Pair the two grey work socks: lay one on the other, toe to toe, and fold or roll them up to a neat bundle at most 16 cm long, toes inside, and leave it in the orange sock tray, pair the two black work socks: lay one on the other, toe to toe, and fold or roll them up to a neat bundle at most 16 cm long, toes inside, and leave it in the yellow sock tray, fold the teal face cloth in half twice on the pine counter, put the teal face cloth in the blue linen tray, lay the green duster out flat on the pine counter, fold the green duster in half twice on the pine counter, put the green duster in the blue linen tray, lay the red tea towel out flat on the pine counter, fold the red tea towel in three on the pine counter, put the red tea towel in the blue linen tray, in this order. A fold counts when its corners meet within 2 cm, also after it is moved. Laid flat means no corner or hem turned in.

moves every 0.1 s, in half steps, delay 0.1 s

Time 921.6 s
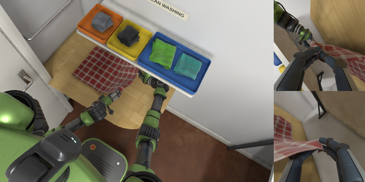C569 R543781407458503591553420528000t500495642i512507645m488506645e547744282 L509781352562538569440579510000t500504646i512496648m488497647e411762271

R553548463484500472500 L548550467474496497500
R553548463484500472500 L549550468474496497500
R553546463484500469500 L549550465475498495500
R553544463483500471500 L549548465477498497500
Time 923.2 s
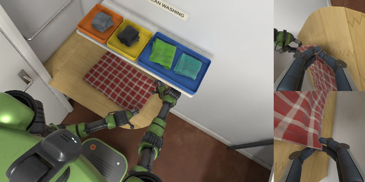C569 R577809383477558578500419559000t500495642i512507645m488506645e551749273 L540809330561562549444578471000t500503646i512496648m488496647e434765283

R559520450485496483500 L551518456486506504500
R559516450485496483500 L551518456485508506500
R555512452487496484500 L548514457486506504500
R549510455489496486500 L544512461488506506500
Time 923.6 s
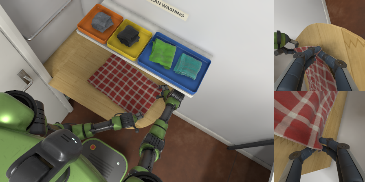C569 R585813376480565574492424564000t500495642i512507645m488506645e553749272 L547813324561566543442575467000t500503646i512496648m488496647e440764284

R539506465492498488500 L534508468492504504500
R530504473492498491500 L526504475493504502500
R518502481
hold
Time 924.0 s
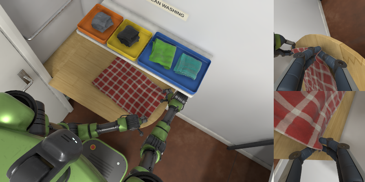C569 R593814370484570570485429569000t500495642i512507645m488506645e554749270 L554814318561570537439571464000t500503646i512496648m488496647e447763285

R501498496
hold
L498498499
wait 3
R497498500500498500500 L500498500
R497498503500496500500t500505498i500494498m500495498 L502498501499500502500t500487493i500512494m500510494
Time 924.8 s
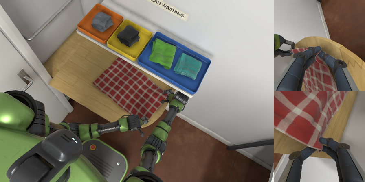C569 R594814369484571569485429569000t500495642i512507645m488506645e554749270 L555814318561571536439571464000t500503646i512496648m488496647e447763285

R499496504t500498501i500499500m500501500 L504498501t500500497i500500497m500500497
R501496506500494500500t500490503i500506501m500507501 L504498501t500503500i500499499m500499499
R501496506501494498500t500488503i500508501m500509501 L504496501t500513501i500489500m500490500
R499496507501494498500m500507501 L503496500t500508501i500494500m500495500
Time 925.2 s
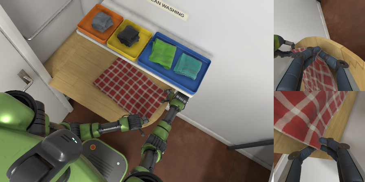C569 R594814370482571568483429569007t500488645i512512646m488512646e555748271 L556814318560571536439570464000t500508645i512493647m488492647e448763285

R498496506500494500500t500493501i500506501m500506501 L504496498499500502500t500513500i500488500m500489500
R499496507500494500500t500495500i500505500m500505500 L504496498t500503500i500497500m500497500
R501494506500494500500t500496500i500504500m500505500 L504496498t500506500i500493500m500493500
R503494505502494501500t500497500i500504500m500504500 L504496498t500503500i500496500m500496500
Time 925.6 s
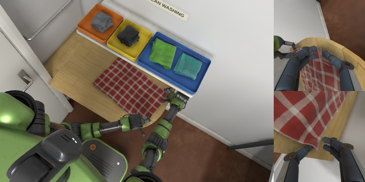C569 R594814371480571568481429568019t500481645i512517646m488517646e556747272 L556814318560572536438570464015t500517646i512485647m488485647e449763286

R505494504502494501500t500496500i500504500m500504500 L504498495t500505500i500494500m500494500
R507494503503494500500t500496500i500505500m500504500 L503496493i500497500
R510494503503494500500t500496500i500504500m500504500 L503496490t500505500i500495500m500495500
R512494502t500496500i500504500m500504500 L504496488t500503500
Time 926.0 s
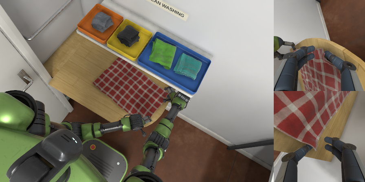C569 R595813372478570568478428566030t500476645i512523647m488523646e558746274 L557814317560572536438569463027t500523646i512479647m488479647e450763286

R513494503502494501500i500503500 L506496487t500504500i500495500m500495500
R514494501m500502500 L506496487
R514496499503494500500 L504496485
R514498496504494501500 L501498486
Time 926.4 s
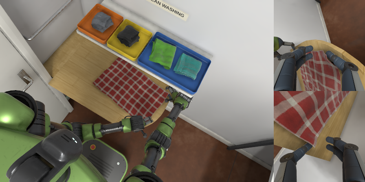C569 R598813372475569568477428565035t500473645i512526647m488526646e560744275 L558813315560572536438569463035t500526646i512474647m488474647e451763285

R515498494 L500498484500498500500
R517498495504496501500 L500498482
R518498494504496501500 L501498480500498500500
R518498494506494502500 L501498480
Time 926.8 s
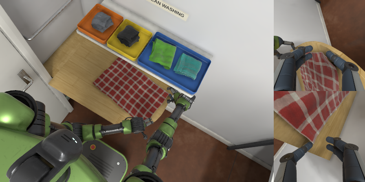C569 R601813372473567569476426563035t500473645i512526647m488526646e562743275 L559813313559572536438569463036t500527646i512474647m488474647e451763285

R519498492 L501498480500498500500
R519498492506494502500 L501500480
R522498492 L502498478500498500500
R522498492504494501500 L503498477
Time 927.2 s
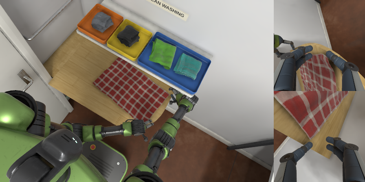C569 R604813371470565570475424560035t500473645i512526647m488526646e565741276 L559813310559572537439569462036t500527646i512474647m488474647e451763284

R522496492504494501500 L503498477500498500500
R520498491504494501500 L502500476
R516498493 L502500476500498500500
L502498476
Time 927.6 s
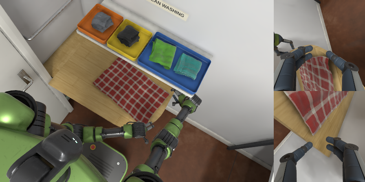C569 R607813370468563570474423558035t500473645i512526647m488526646e567740276 L560813307558572537439569462036t500527646i512474647m488474647e452762284

L501498483
L499498489
hold
hold
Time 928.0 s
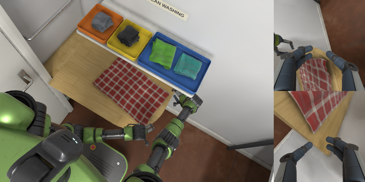C569 R608813369467563570474422557035t500473645i512526647m488526646e568739276 L560813304558572538439569462036t500527646i512474647m488474647e452762283

hold
R494500495498498499500t500497500i500503500m500503500 L494500498500490500500t500503500i500498500m500498500
R492502488496494499500t500496500i500504500m500504500 L491504498500482500500t500504500i500497500m500497500
R489506486494492498500t500496500i500504500m500504500 L487506497500474500500t500504500i500496500m500496500
R488506483493492497500t500496500i500504500m500504500 L486506499500472500500
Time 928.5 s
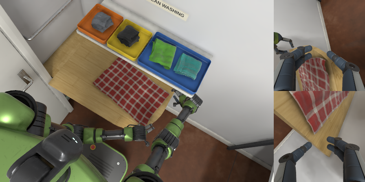C569 R608813368466564569472424558042t500470645i512529647m488529646e568739276 L560814304555572542442569457042t500530646i512471647m488471647e452762283

R487508484494490495500t500496500i500504500m500504500 L486508499498470499500t500504500i500496500m500496500
R487508484494490495500t500496500i500504500m500504500 L486508499497470500500
R487508484493490497500t500496500i500504500m500504500 L486508499499470502500t500504500i500496500m500496500
R489508486493490497500t500496500i500504500m500504500 L486508499499470502500
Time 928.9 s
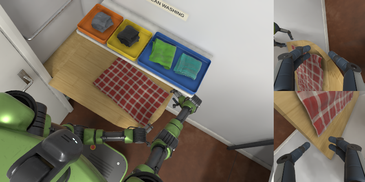C569 R606815366465567565468426559050t500466645i512533647m488533646e567740276 L558815304549573548448569449048t500533646i512468647m488468647e453762282

R489508486493490497500t500496500i500504500m500504500 L487508500500470500500t500504500i500495500m500496500
R489508486494492495500t500496500i500504500m500504500 L487510500500470500500
R487510487495492496500t500496500i500504500m500504500 L487510500500470500500t500505500i500495500m500495500
R486510489495494496500t500496500i500504500m500504500 L489510501499472502500
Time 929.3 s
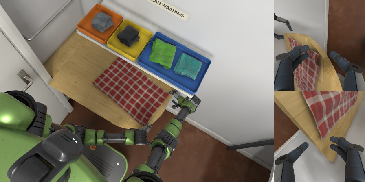C569 R604817364463571560463429560060t500461645i512538647m488538646e567740276 L555817304539573556458568440057t500538646i512463647m488464647e455762282

R486512489497494497500t500497500i500504500m500504500 L489512501497472500500t500505500i500496500m500495500
R484512487497494497500t500497500i500504500m500504500 L490514502497472500500i500496500
R484512487497494497500t500497500i500504500m500504500 L491514505498470499500t500504500i500495500m500495500
R486512489497494497500t500496500i500504500m500504500 L492514506500470500500t500504500
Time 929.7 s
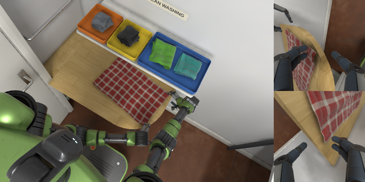C569 R603819362462572558460431560067t500457645i512542647m488542646e566741275 L554819305531574560466568434066t500542646i512459647m488459647e456761282

R485512490497494497500t500496500i500504500m500504500 L492514506500470500500t500504500i500496500m500495500
R485512490497494497500t500496500i500504500m500504500 L492514509499470502500t500504500i500496500m500496500
R484514492497494497500t500496500i500504500m500504500 L492516509499470502500t500504500i500496500m500496500
R484512492497494497500 L494516511497472500500
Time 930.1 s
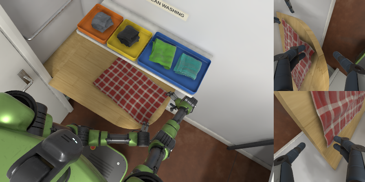C569 R601821361461573556458432560076t500453645i512546647m488546646e565742275 L553821306520574564477567430075t500547646i512455647m488454647e459761282

R487510494 L497510507498480499500
L496506505
hold
hold
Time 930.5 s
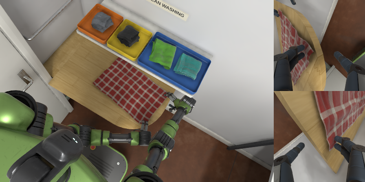C569 R599823360460574554456433560080t500451645i512548647m488548646e564743275 L553823307513574566485567427079t500549646i512453647m488453647e462760282

hold
R497506500 L494508501
R496514499 L493516502
R496520499 L490522502
R496520499 L492522504
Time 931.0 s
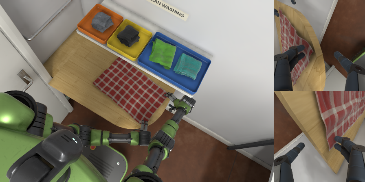C569 R599824360460574554456433560080t500451645i512548647m488548646e564742275 L552824307513574566485567427079t500549646i512453647m488453647e461760282

R497512500
R497506500
R500502497 L500504497
R504500495 L504502495
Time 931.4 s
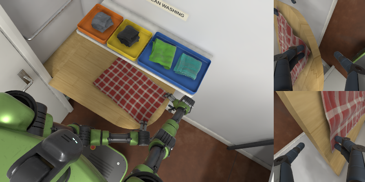C569 R599827360460574554456433560081t500451645i512549647m488548646e565741277 L551827308513574566485567427080t500549646i512451647m488452647e461760282

R509500492i500499500m500499500 L509502492i500501500
R513500490 L515500491
R519498487 L520500488
R521498484i500498500 L524500486i500503500m500502500
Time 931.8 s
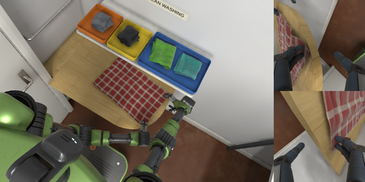C569 R601827359460574554456433560081t500451645i512550647m488549646e566740277 L553827307513574566485567427082t500549646i512450647m488451647e463759282

R524498483i500497500m500497501 L525500485
R525498485 L525500485i500504500m500503500
R524498486 L525498485
R523498485i500497500 L523500485
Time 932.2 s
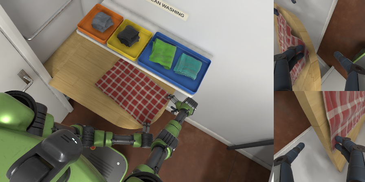C569 R604827357460574554456433560081t500451645i512549646m488549647e568739276 L556827305513574566485567427081t500549646i512450646m488451646e466758281

R520500485m500497500 L520500488i500505500m500503500
R516500487m500496500 L517500488m500503500
Ri500497500
R502498494 Lm500504500
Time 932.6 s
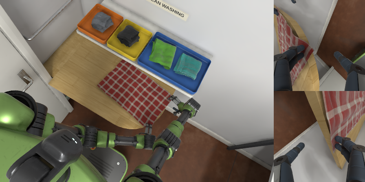C569 R608827355460574554456433560081t500451645i512549646m488549647e571738276 L560827303513574566485567427079t500549646i512454646m488451646e471756281

R500492497m500496500 L501492498i500498500
R497486497i500496501m500495500 L500486500
R496480499 L498480499
R496476499i500499500m500499500 L497476500m500501500
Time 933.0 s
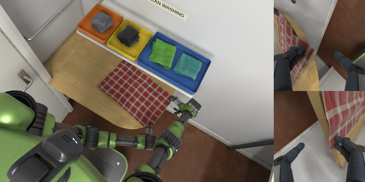C569 R609826355460574554456433560078t500451645i512546647m488546647e570739275 L561826302513574566485567427078t500549646i512453646m488454646e471756281

R496480499i500502500m500502500 Li500499500m500498500
Rm500503500 L497488500
hold
hold
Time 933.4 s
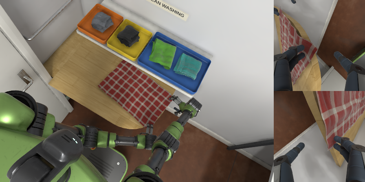C569 R608824355460574554456433560079t500451645i512547647m488546647e569740274 L561824302513574565485567427079t500549646i512452646m488453646e470756281

hold
R494494508502500501500 L501494508503500500500
R489490517 L503490518t500498499i500502500m500501500
R485488524503500503500t500505500i500497500m500497500 L505490525506500499500t500496499i500504500m500504500
R486490527503500503500t500502500i500499500m500498500 L507490526t500499500i500502500m500501500
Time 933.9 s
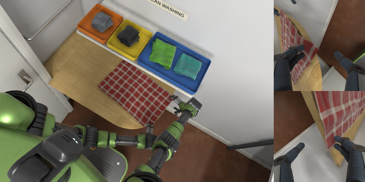C569 R608823356460574554456433559079t500451645i512547647m488548647e569739275 L561823304513574566485568428078t500548645i512453646m488453646e471756281

R484490526505500504500t500506500i500496500m500495500 L507490526506500499500
R484488526t500501500i500498500m500498500 L505488525t500499500i500501500m500501500
R484488523505500504500t500505500i500497500m500497500 L503490525504500498500t500494500i500504500m500504500
R484488523t500502500i500497500m500497500 L503492525504500498500t500497500
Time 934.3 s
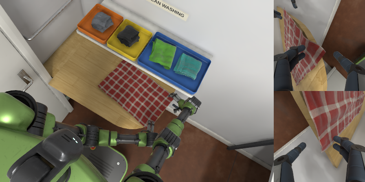C569 R606822360459572555457431558072t500455646i512545647m488544647e570737277 L563822308513572568485569429075t500547646i512455646m488454646e472755282

R482492522t500504500 L503494525t500497500
R482492522t500509499i500493499m500493499 L501494524t500492499i500507500m500507500
R483492517t500501500i500499500m500499500 L499494520t500498500i500501500m500501500
R486492511t500506500i500495500m500495500 L499494514t500493500i500505500m500506500
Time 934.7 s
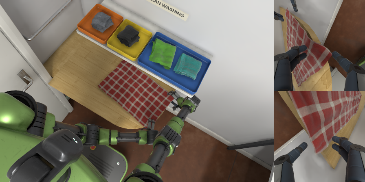C569 R604821364458571556458430557063t500460645i512541647m488540647e570735280 L563821312514571569486570430065t500541645i512459646m488459646e472755283

R491492505501500498500t500500501i500497500m500498500 L498492506t500498500m500503500
R496490499t500504500m500497500 L497490500t500496500
R498488496t500502500i500497500m500497500 L497488495t500491498i500507499m500507499
R501486493t500504499 L495486493t500495500i500505500m500505500
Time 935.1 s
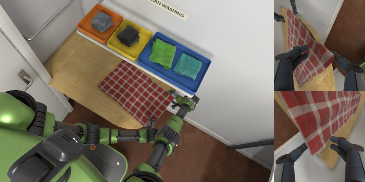C569 R603820365458571557458429557055t500464646i512537647m488537646e569736280 L563820314514571569486570430055t500536645i512464646m488464646e472755283

R501484493t500509498i500493499m500493499 L495486493i500504500m500505500
R501484493t500505500i500495500m500495500 L497486495t500499500m500502500
R501486493i500495500m500495500 L497488495t500498501i500503501m500502501
R501488493t500501500i500499500m500499500 L498490493t500498500i500502500m500502500
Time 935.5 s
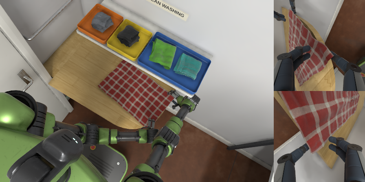C569 R603818365458571557458429557043t500471645i512531646m488531646e568738278 L563818313514571569486570430045t500531645i512469646m488469646e472756283

R501490496t500507498i500494499m500495499 L498492493t500493499i500506499m500506499
R499492494t500504500i500495500m500496500 L498494493t500496500i500505500m500505500
R501496496t500503501m500496500 L497498495t500496500
R501498493t500502502i500496501m500497501 L495500493t500497501i500504501m500504501
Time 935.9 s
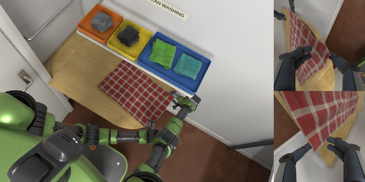C569 R604817364458571557458429557034t500475644i512526646m488527646e568738278 L563817312514571569486570431035t500526645i512474646m488474646e472756283

R501502493t500503501i500496501m500496501 L495502493t500496500i500505500m500504500
R501502493t500505500i500495500m500496500 L495502493t500496500i500505500m500505500
R499502494i500494500m500495500 L497504495t500496500i500505500m500505500
R499502494t500505500i500494500m500495500 L497504495t500496500i500505500m500505500
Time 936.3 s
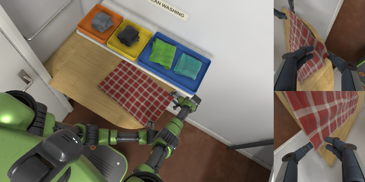C569 R604817363458571557458429557026t500479646i512522647m488523647e568738277 L563817311514571569486570431026t500522645i512479647m488478647e471756282

R499502494i500495500m500495500 L498504493t500496500i500505500m500505500
R501502496t500505500i500494500m500495500 L498502493t500498499i500502499m500502499
R502502494m500495500 L498504493t500493498i500506498m500506498
R502502494t500505500i500494500m500495500 L497504495t500496500i500505500m500504500
